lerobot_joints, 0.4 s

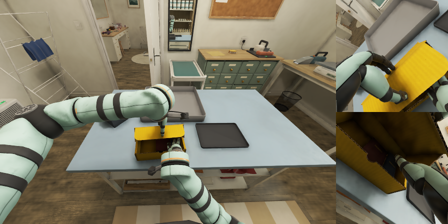R joints 22 -2 -38 127 31 -151 97, 389 -69 68, 2 -12 -99, 98 -19 5, 24, tips 46 87 62, 22 119 84, 4 128 87. L joints 91 33 -64 108 103 -122 132, 464 -14 188, -16 -1 -99, -99 -2 16, 51, tips 12 -8 104, 18 -71 105, 3 -71 105. Torso joints 219. Base. Head -5 34. Camera 162 -7 554, 73 -7 -68, -9 -100 1
{"right_j1.pos": 21.8, "right_j2.pos": -1.8, "right_j3.pos": -37.6, "right_j4.pos": 127.4, "right_j5.pos": 30.6, "right_j6.pos": -151.5, "right_j7.pos": 96.5, "right_grip.pos": 30, "right_thumb_x.pos": 46.3, "right_thumb_y.pos": 87.1, "right_thumb_z.pos": 62.2, "right_index_x.pos": 22.2, "right_index_y.pos": 118.9, "right_index_z.pos": 83.6, "right_middle_x.pos": 3.6, "right_middle_y.pos": 128.1, "right_middle_z.pos": 86.9, "left_j1.pos": 90.7, "left_j2.pos": 32.6, "left_j3.pos": -64.2, "left_j4.pos": 107.5, "left_j5.pos": 102.6, "left_j6.pos": -121.9, "left_j7.pos": 131.9, "left_grip.pos": 63, "left_thumb_x.pos": 12.3, "left_thumb_y.pos": -7.5, "left_thumb_z.pos": 104.3, "left_index_x.pos": 18.1, "left_index_y.pos": -70.6, "left_index_z.pos": 105.1, "left_middle_x.pos": 3.2, "left_middle_y.pos": -71.3, "left_middle_z.pos": 104.8, "t1.pos": 219.5, "forward.pos": 0.0, "left.pos": 0.0, "turn_left.pos": 0.0, "pan.pos": -5.1, "tilt.pos": 33.7}

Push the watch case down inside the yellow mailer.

{"right_j1.pos": 27.5, "right_j2.pos": 0.8, "right_j3.pos": -34.3, "right_j4.pos": 118.3, "right_j5.pos": 37.8, "right_j6.pos": -150.2, "right_j7.pos": 100.1, "right_grip.pos": 29, "right_thumb_x.pos": 46.3, "right_thumb_y.pos": 87.1, "right_thumb_z.pos": 62.1, "right_index_x.pos": 22.8, "right_index_y.pos": 121.2, "right_index_z.pos": 80.5, "right_middle_x.pos": 3.6, "right_middle_y.pos": 129.3, "right_middle_z.pos": 84.8, "left_j1.pos": 90.8, "left_j2.pos": 32.6, "left_j3.pos": -64.2, "left_j4.pos": 107.6, "left_j5.pos": 102.7, "left_j6.pos": -122.0, "left_j7.pos": 132.1, "left_grip.pos": 62, "left_thumb_x.pos": 12.5, "left_thumb_y.pos": -7.2, "left_thumb_z.pos": 104.4, "left_index_x.pos": 18.1, "left_index_y.pos": -70.6, "left_index_z.pos": 105.1, "left_middle_x.pos": 3.2, "left_middle_y.pos": -70.8, "left_middle_z.pos": 104.9, "t1.pos": 219.1, "forward.pos": 0.0, "left.pos": -0.1, "turn_left.pos": 0.0, "pan.pos": -5.0, "tilt.pos": 33.8}
